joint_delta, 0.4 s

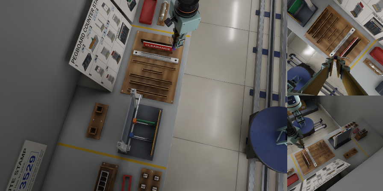R joints 10 56 82 0 43 -43, 927 -165 158, -1 0 -100, 54 -84 0, 12. Torso joints 262. Camera 958 441 1096, 7 -31 -95, -98 -22 0

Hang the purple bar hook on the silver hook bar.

R468490489511519695488
